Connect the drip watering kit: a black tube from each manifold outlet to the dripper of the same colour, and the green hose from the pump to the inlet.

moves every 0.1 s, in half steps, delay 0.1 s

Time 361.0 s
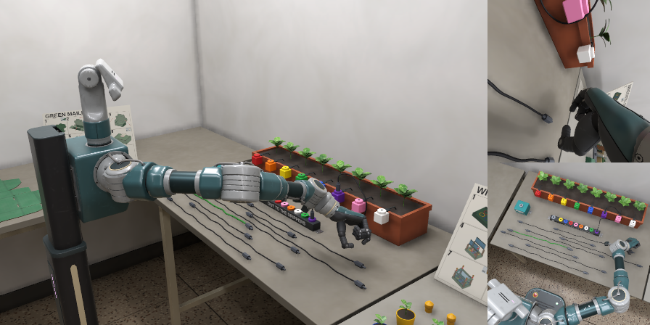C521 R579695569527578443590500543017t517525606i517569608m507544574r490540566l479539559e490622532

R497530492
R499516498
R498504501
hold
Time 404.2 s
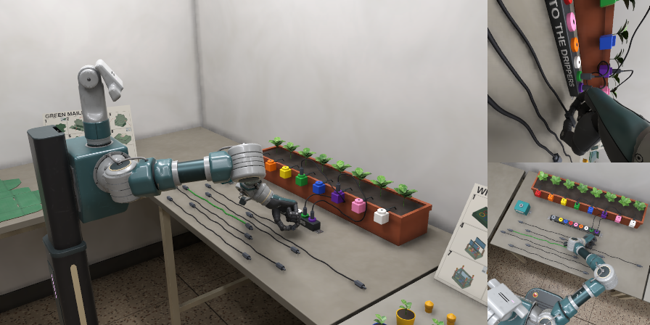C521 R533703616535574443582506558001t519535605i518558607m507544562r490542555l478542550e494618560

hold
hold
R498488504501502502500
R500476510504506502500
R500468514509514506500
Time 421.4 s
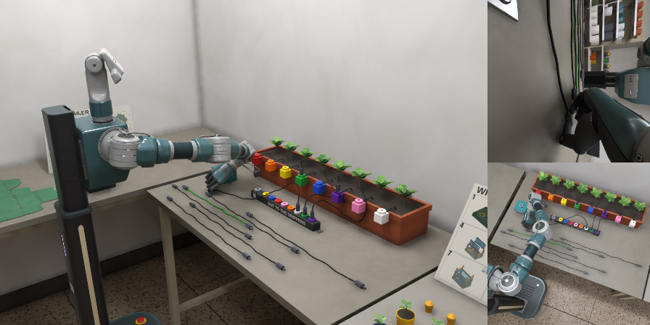C521 R455710723438574526459498409007t517530606i518562608m507544574r490541566l478539560e468644664

Rt501503500i501495500
Rt501504498i501495497l500500499
Rt502514492i503486491m500500497r500500497l501500498
Rt504523485i505479484l501500497
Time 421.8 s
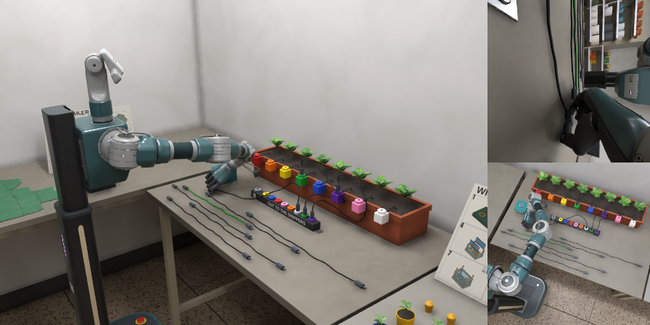C521 R455710723438574527459498409004t517532606i519559607m507544574r490541566l478539559e468644664

Rt504525485i505478485m500500497r500500497
R496500498t504525485i505477485m500500497r500500497l501500497
R496492498m500500497r500500497
R496484498m500500497l501501498
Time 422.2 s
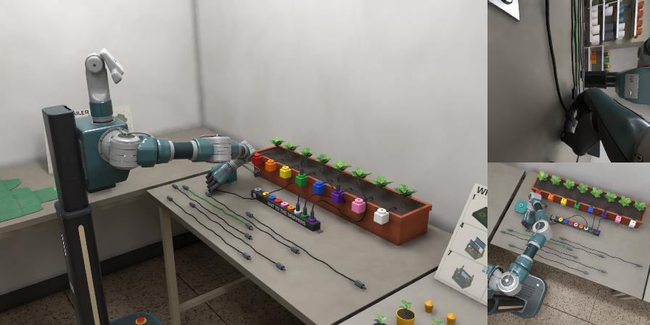C521 R455710723439574527459498409001t518534605i519557607m507544570r490540562l479539556e468644664

R496470501t503523485i505479484m500500497r500500497l500500498
R497462500t502519488i504482487m500500497l500500498
R497470500t502515492i503485491m500500497r500501497l500500498
Rt501510494i502489494m500500497r500501497l500501498
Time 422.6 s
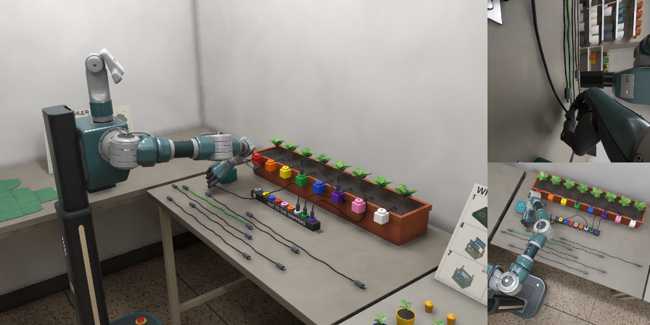C521 R455704723438574527459498409001t518535606i518557607m507544566r490540559l479539553e469641662

Rm500500497l500501498
Rm500501498r500501498
hold
Rr499502499l500501499
R499496498
R505484494499498498500
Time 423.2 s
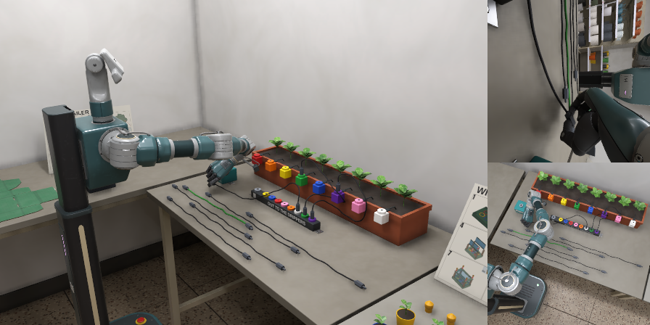C521 R455703723438574527459498409002t518534606i518558608m507545562r490542556l478541551e469640662

R515468487499498496500
R529452475495494489500
R543444464492490481500e511444485
R558440454490486475500
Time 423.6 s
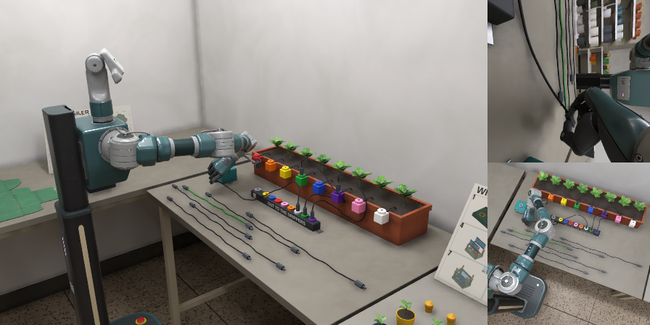C521 R459698720440576524460498408002t518534606i518558608m507545562r490543556l478541550e471636660

R569440444489484474500e509430481
R577444439490484472500e507428475
R578448438489484471500e504434475
R580454436491484470500e506448471
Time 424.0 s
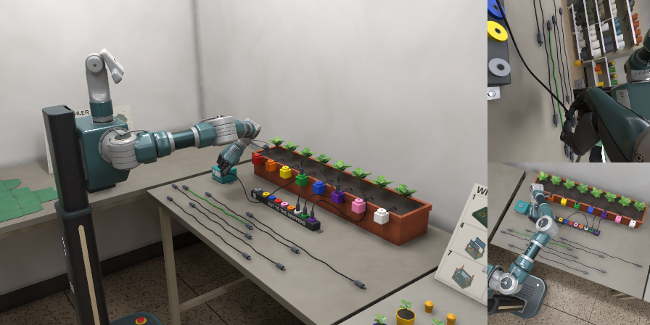C521 R473687709453587513470498405002t518534606i518558608m507545562r490543556l478541550e474622655

R582456435491484470500t501512493i503487492e505454469
R583460434491484470500i503488493
R582460435493484469500
R580464434494484470500t501515492i503485491
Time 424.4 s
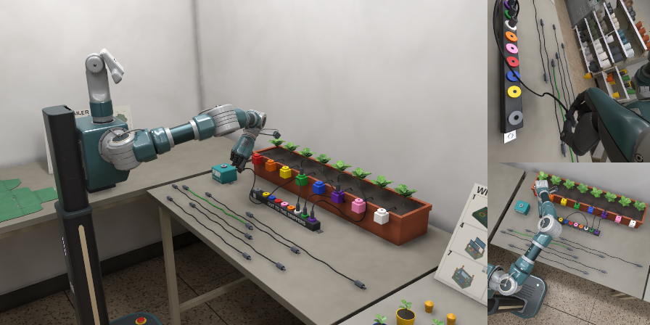C521 R490678695470595503479497402002t518534606i519558607m507545562r490543556l478541550e475611648

R582466432495484469500t502517490i501483489
R584470431495484469500t502514492i500485491
R584470431495484469500t502517490i503483489
R584472431497484468500l500501500e501472453
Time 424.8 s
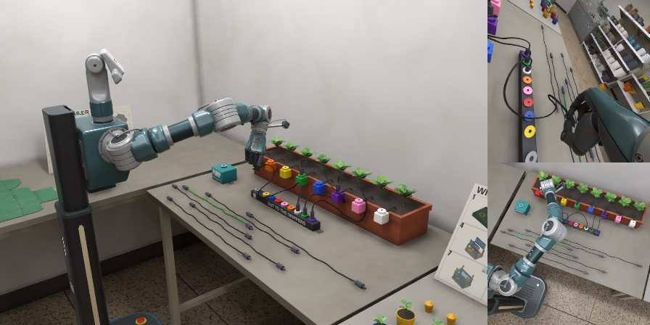C521 R508672680491600498490497401002t518534606i518557607m507545562r490543556l478541550e476604638

R582474432498484470500e499476447
R583476430500484468500t502520488i504481487e503488442
R583480427500484468500t503522486i505479485
R583482427500484468500t503524483i505477482
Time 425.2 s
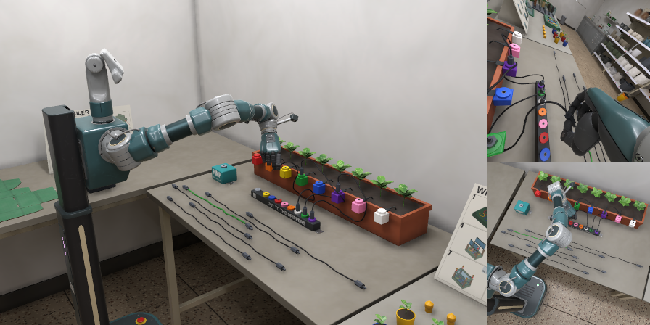C521 R526667666512599496500496400001t518534606i519557607m507545562r490543555l478542550e476600627

R583484427500484468500
R584486429503484469500e504518429
R583490427503484469500t503524484e507542419
R585492426504484468500e504550419
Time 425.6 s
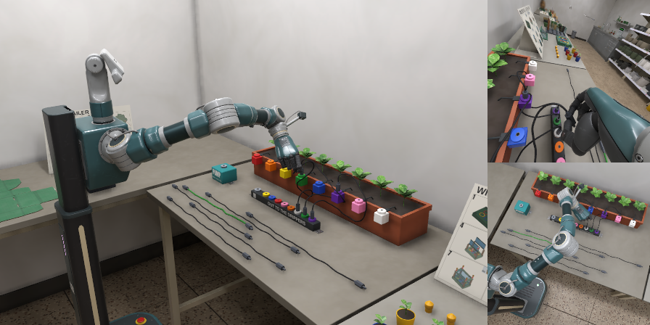C521 R544664651533594498511495401001t518535605i519558607m507545562r490543555l478542550e476600614

R585494423504484468500e499552422
R584496424507484468500
R584498424507484468500
R585500426507482468500
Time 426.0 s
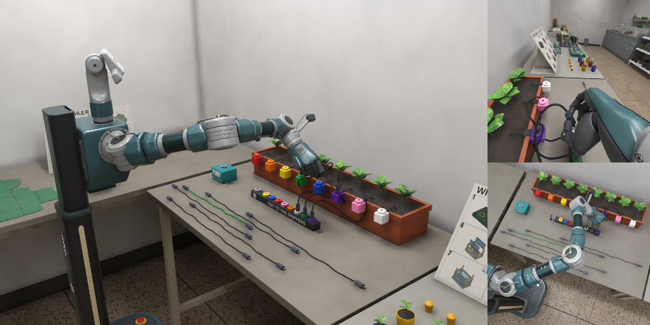C521 R562662635551586506521494402001t518535606i519558607m507545562r490543555l478542550e475609598

R586504425507482468500
R589510425510482469500
R589514428511484470500
R588520433511484470500
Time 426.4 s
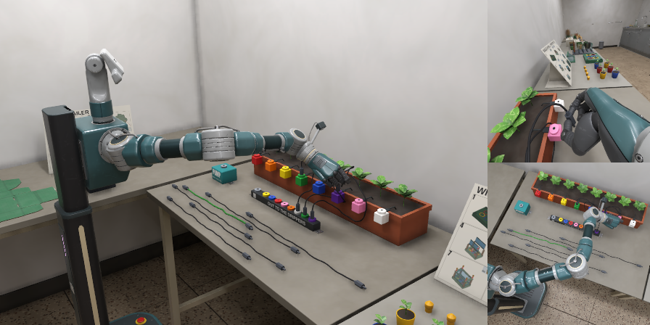C521 R580663620567573517531493405001t518535606i519558607m507545562r490543555l478542550e473615589

R582524442512484472500
R571532458509488479500
R556534475507494485500
R536532492504498492500
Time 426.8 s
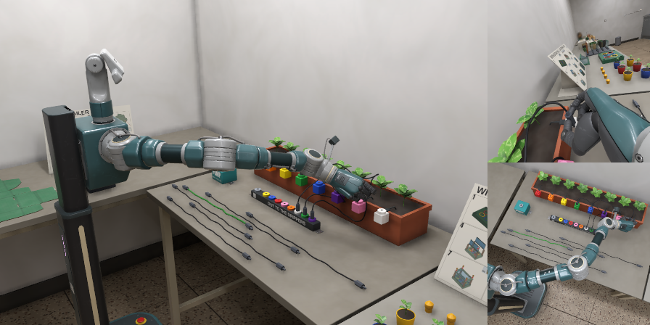C521 R597667608576559528540493409001t518535606i519558607m507545562r490543555l478542550e475622590

R520524501
R507512503502500499500t503522485i505478483
R498504501t502518489i504481487m500501499r500501499
Rt501514492i503485491m500501498r500501498l500500499
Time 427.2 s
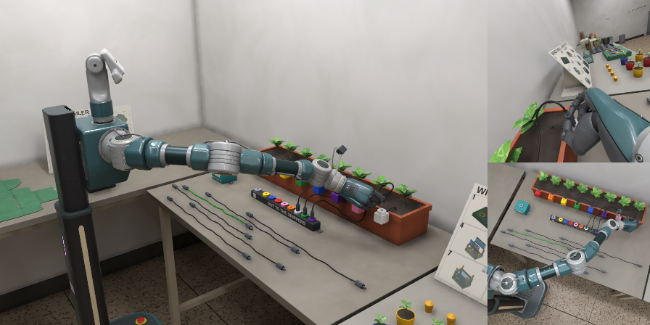C521 R604673606577556530541493409001t518535606i519558607m507545562r490543555l478542550e477628597

Rt500510494i502489493r500501499
Rm499500500
Rm500500501r500500501l501500501
hold
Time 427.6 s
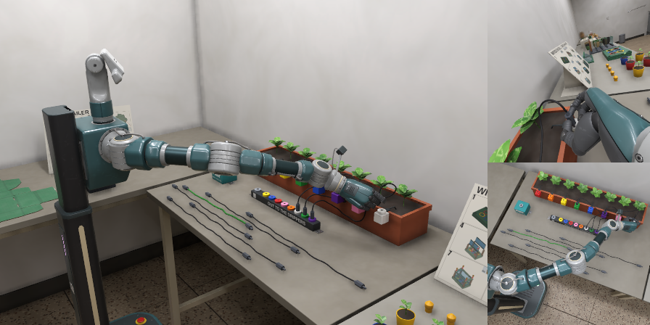C521 R603673606577556530541493409002t518535606i518558607m506546561r490544554l477542549e477628597

R494496502
hold
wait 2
R499502496499500496500
R503506493499500488500
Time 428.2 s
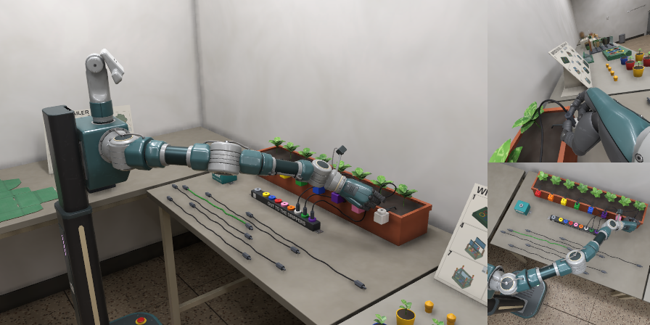C521 R603673607578555530541493409002t518535605i518558607m507546562r490544555l478542550e477628597

R505510489498500487500
R505510489499500488500
R504508492
R500510497
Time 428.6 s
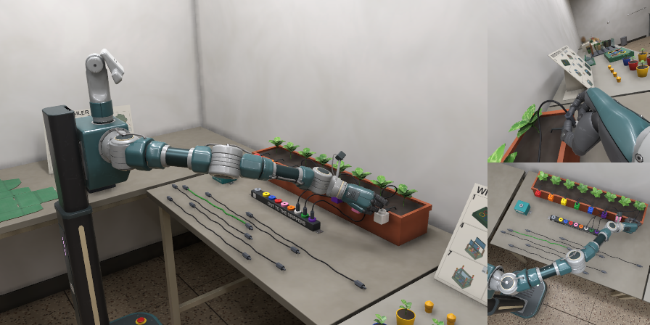C521 R606675604582549530540489409002t518535605i518558607m507546562r490544555l478542550e478631598

R498508501
R494510502
R492510503t501511494i502487493m500499501
R491512504t501514493i503485491
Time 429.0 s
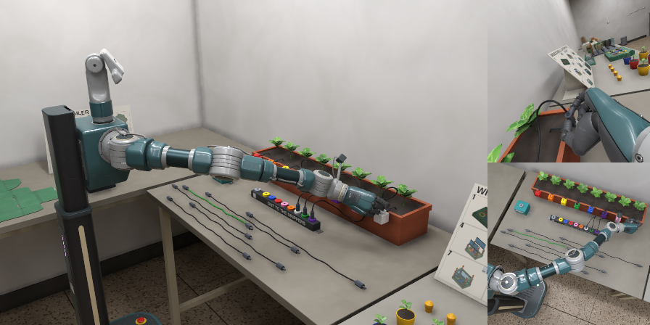C521 R606676604582549530540489409002t518535605i519558607m507546562r490544555l478542550e478633601

Rt501517491i501483489
Rt502519489i498482488
R497508500500500500500t503521487i502479485
Rt504524484i504477482
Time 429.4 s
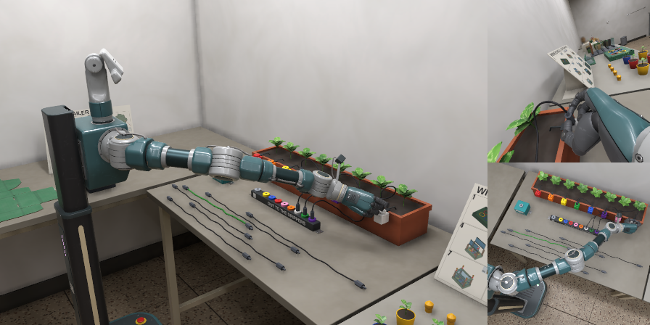C521 R606677604582549530540489409001t518535605i520558607m507545563r490544555l478542550e478634601

hold
R493504505t503523485
hold
hold
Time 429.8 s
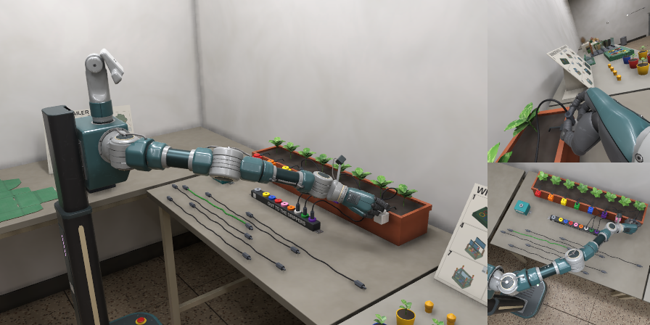C521 R606677604582549530540488409001t519535605i519558607m507545563r490544555l478542550e478634601

R493510507
R492518510
R492524513
R490530514
R490534517
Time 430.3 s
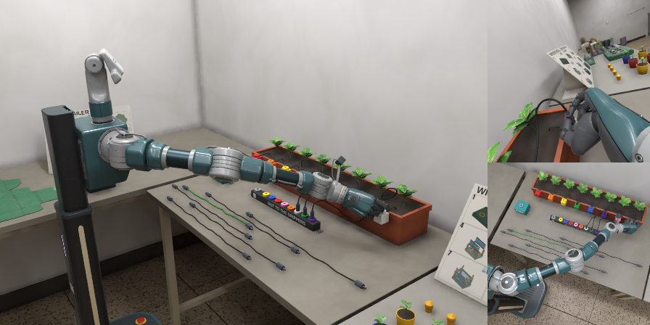C521 R606678604583548529539488409001t520536605i519558608m507545563r490544555l478542550e478635602

R490536517
R492534516
hold
hold
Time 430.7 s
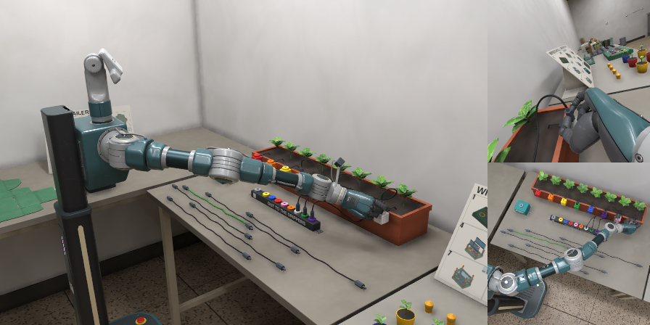C521 R606679605583548529539488409000t523540603i519561608m507545563r490544555l478542550e479636603

R492522510t499514492i504478486
R493512507t499505497i501491496
R495504506t500499500i500499500
R495498503t500498500i500501500
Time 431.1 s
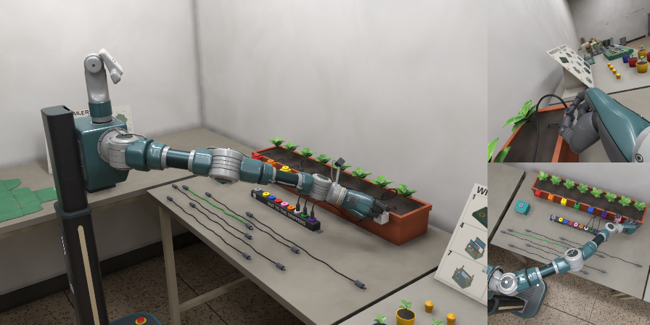C521 R606679605582549529540488409000t523539603i519561608m507545563r490544555l478542550e478636602

R495496503t500498501i500501500
R494492502t500498501i500501500
R494486499504500502500t500496502i500503499
R495478496506500505500i500503499
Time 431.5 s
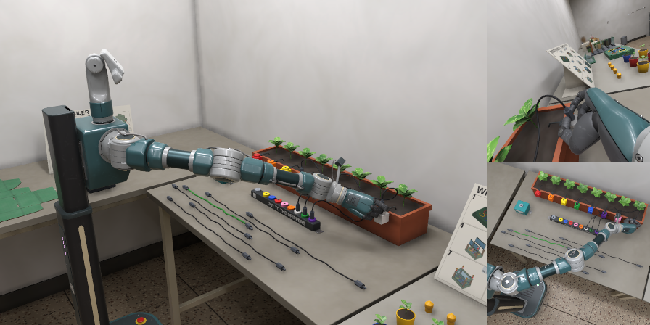C521 R606679606582549530540489409002t523537603i518564609m507545563r490544555l478542550e478635601

R497472495507502510500t500498500
R497470495507502510500t498497500i499500500m500499504r500499502l500499501
R495472496507500510500t496496501i499499500m500498507r500497504l501497503
R495478496507500507500t495496502i499498500m500499508r500497507l501497505
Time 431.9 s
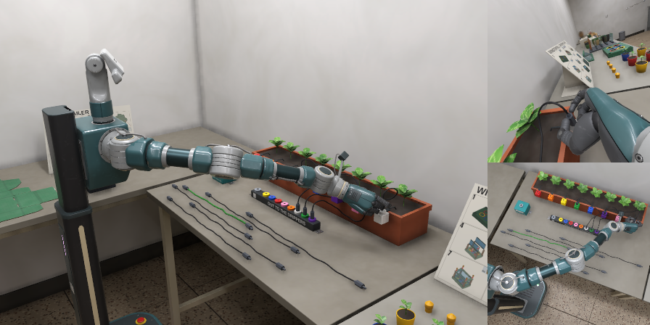C521 R606675605579552532540495408007t523534604i518567608m507545563r490544556l478542551e478632600

R494486499m500500506r500499504l501498506
Rt498498501m500501505r500500502l500500504
Rr500500502l500500502
Rt499499500l500500502
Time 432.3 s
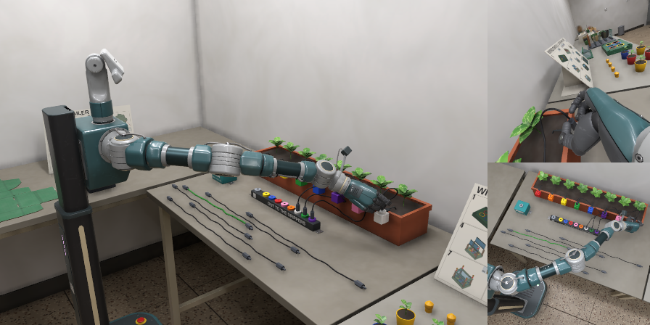C521 R606673604578553534540499408009t518530606i517565608m507543572r490541562l478539557e478630600

Rr500500502
Rr500500502l501500502
Rr500500502
R492498499
Rr500499501
hold
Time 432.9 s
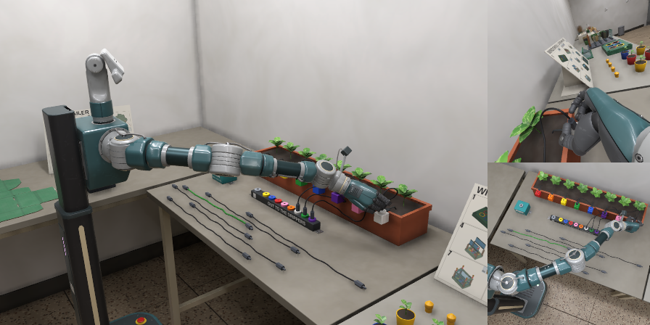C521 R606673604578554533540499408010t517529606i517565608m507544574r490541565l479539560e478630599

hold
Rt500503500i500497500
R495496503t500505500i501495500
Ri501495500
R492496503i501495500
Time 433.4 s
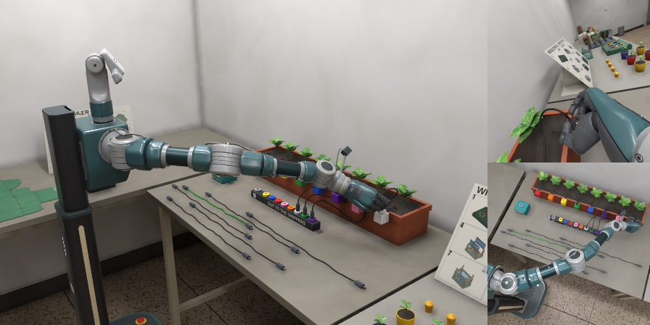C521 R606672604578553533540499408006t517532606i518562608m507544574r490540566l479539560e478630599

hold
Rt500501500
R494500499t500502500
R496506501t500499500i500498499
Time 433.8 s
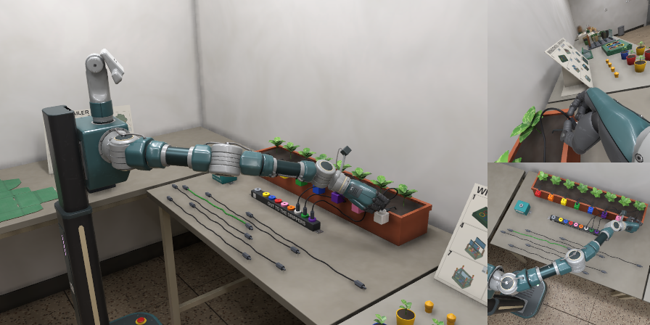C521 R606672604578553533540499408001t517534606i519558608m507544574r490540566l479539560e478630599

R495512503t501504497i501494496m500500498r500501498l500500498e503508518
R492516506t500499500i500499500m499500500r500500501l501500500
R491520504t499503499i500497499m500500499r500500499l500500499
R493528505t500506498i501496499m500500497r500500497l500500498
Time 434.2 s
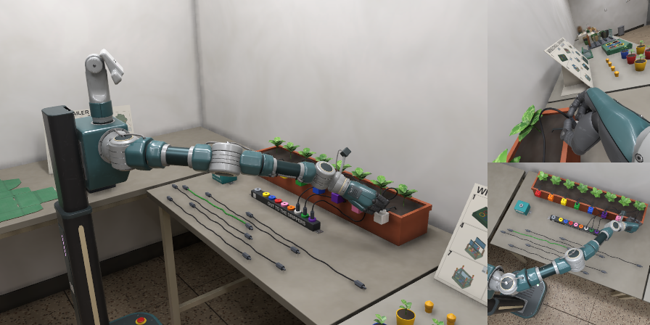C521 R606673605578553533540499408000t519536605i519555606m506544573r490540565l479539559e478630600

R495536506i501495499r500500497l501500497
R496542508m500500497r500500497
Rt499505499i500496500m500500497r500500497l501501498
Ri499496500m500500497l500500498
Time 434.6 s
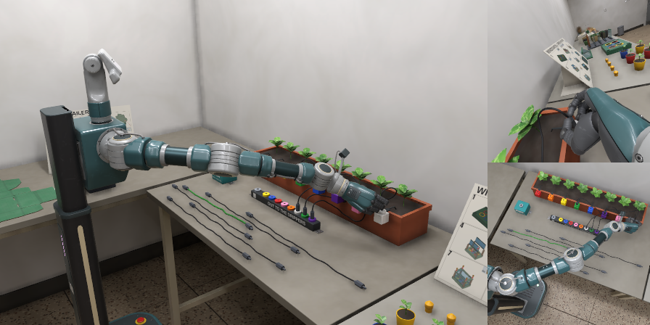C521 R605674604579552533539499408000t520537605i520555605m507544570r490540562l479539556e479631602

R499540508m500500497r500500497l500500498
Rm500500497r500501497l500500498
R498540511498498504500
Rt498505498i500495500m500500497r500501498l500501498
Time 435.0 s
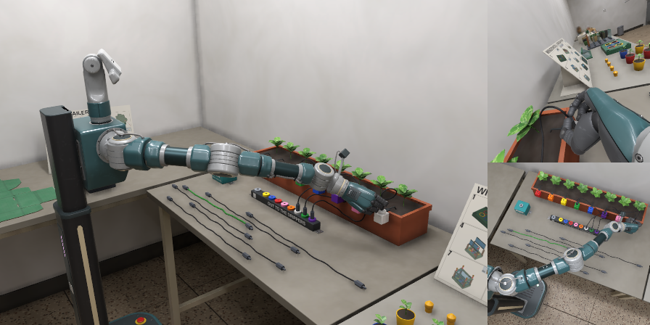C521 R605674604579552533539499408000t520537605i519555605m507544566r490540558l479540553e479632602

Rr500501498
R499544513m500501498
R499552513t498506498i500494500r499501499l500501499
R499556513r499501499
Rt498507498r499502499l500501499
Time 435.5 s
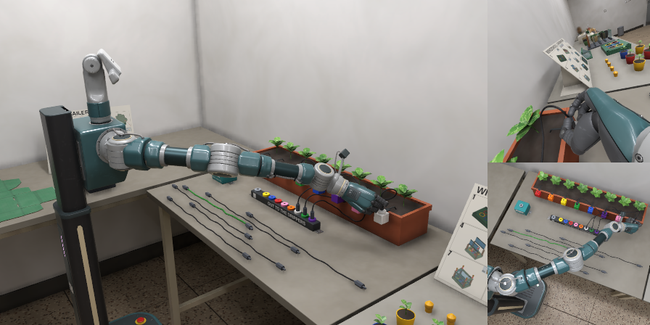C521 R605674604579552533539499408000t520537604i519555604m507545563r490542556l478541551e479632602

R500556514i501493499
hold
Rt498508497
Rt497510495i501492500
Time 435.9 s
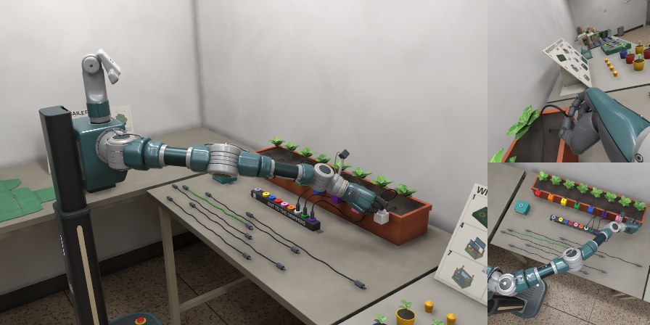C521 R605675603579552533539499408000t523537604i520554602m507545563r490543556l478542551e479633603

R505554514t497512495i501491501
R504556512t496512494
Ri499491500
R502548513t495511494i497491499
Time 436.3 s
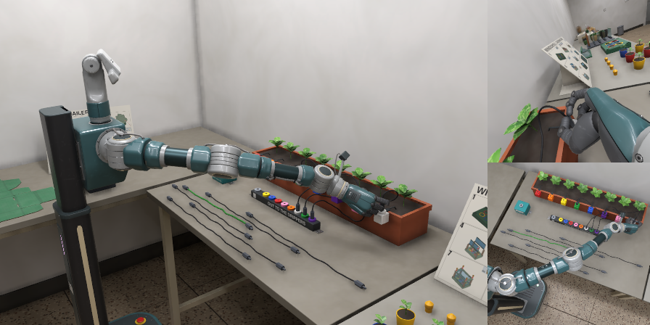C521 R605676604578552533539499408000t525537605i524555603m507545563r490543556l478542551e479634603

Rt494510495i496493500
Rt494509495
Rt496507496
R501544512i499493500
R500530510t496506496
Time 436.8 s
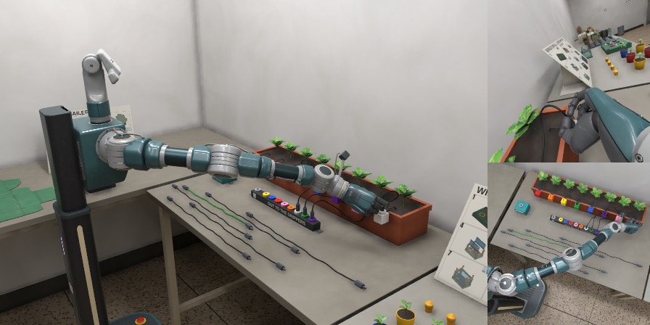C521 R605676604579552533540499408000t523538605i521556603m507545563r490543556l478542551e479634604

R499514508
R497500507
R497492507
R496492508t497507497i500496500
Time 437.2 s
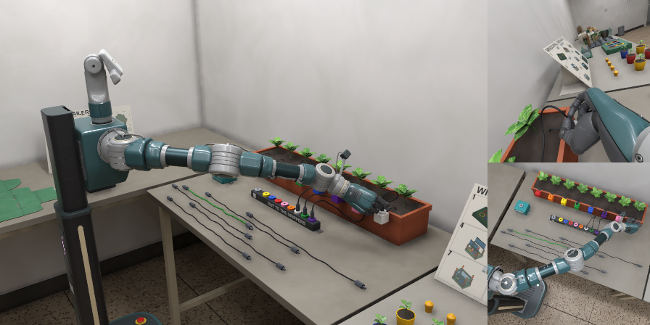C521 R606675603577554533540499408000t521536605i519554604m507545563r490543556l478542551e478631601

Rt498506497i501497500
Rt498504498i500498501
Rt499503498i500498501
Rt499502499i500499501m500500501r500499501l500500501
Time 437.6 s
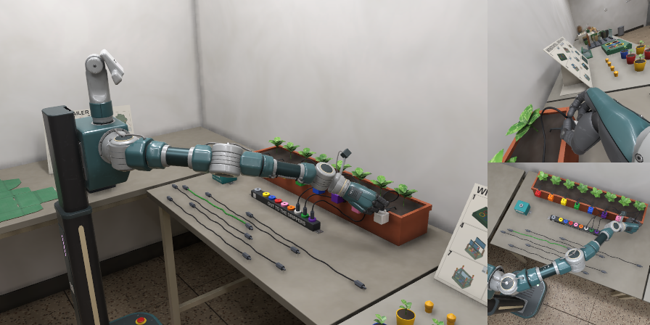C521 R606675604577554533540499408000t519536606i519554605m507545563r490543556l478542551e478630600

Rt499500499i499502501m500499503r500498502
R495500503t499494501i499508501m500500506r501497504l501499503
Rt499490502i498513501m500498508r500499506l501499505
Rt499489501i498512501m500500504r500499505l501499504
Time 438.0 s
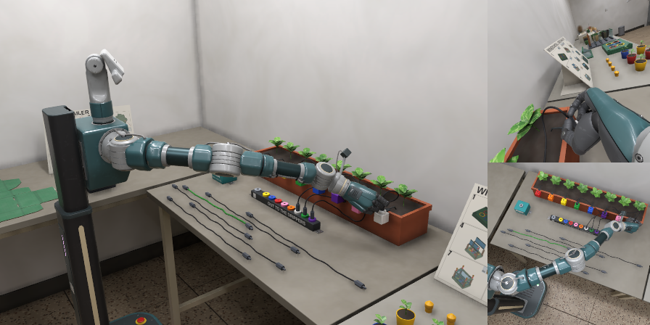C521 R606674605577554534540499409000t518536606i519557607m507544566r490541558l478541552e478630600

Ri499509500m500500505
R492498499i500503499m500500504r500500502l500500502
R483486497r500500502
R469472495i500499500r500500502l500500502
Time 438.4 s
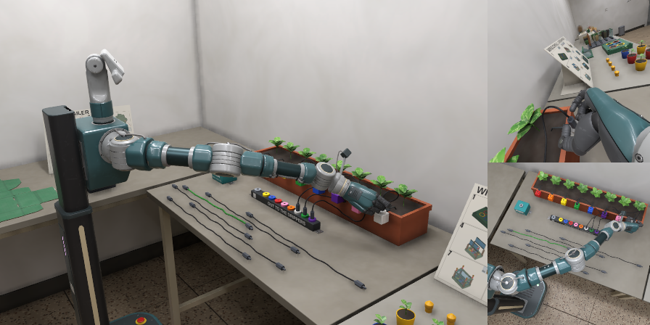C521 R606675605577554534540499409017t517525607i517570608m507544573r490540563l478540556e478630600

R449462497498502501500r500500502
R430462505498504504500r500500502
R416470520495512513500l500499501
R408482533491522526500
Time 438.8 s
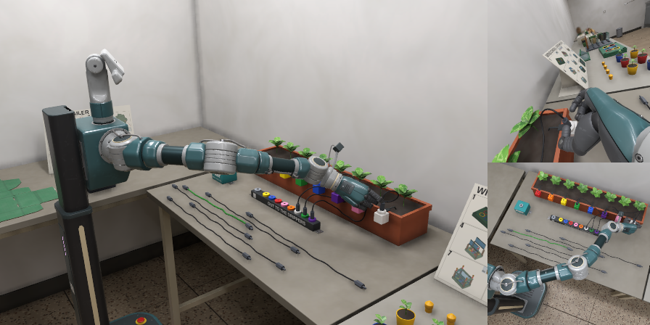C521 R597669604577555532539499408016t517525607i517569607m507543574r490540565l478540558e474623587

R409496544488528535500
R415508550489532540500l501500501e512472538
R419516552490532541500e520476557
R422520552493532542500
